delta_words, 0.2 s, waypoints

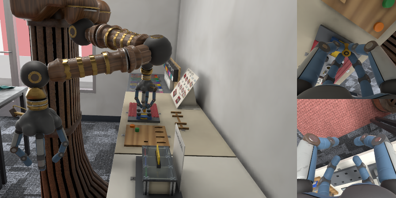R -326 445 728, 0 100 0, 93 0 37, 60, tips 0 -40 179, 40 0 179, 0 40 179, -40 0 179. L 4 522 1565, 0 100 0, -19 0 -98, 20, tips 0 20 179, 20 0 179, 0 -20 179, -20 0 179. Base. Camera 644, 2 29 96, 100 -5 0

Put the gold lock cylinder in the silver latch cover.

R right 0 tipaway 0 open 1t500500500i500500501m500500501r500500501 L left 3 up 6 away 52 ccw 3 close 14t500489495i484500492m500514492r515500492 B500500500
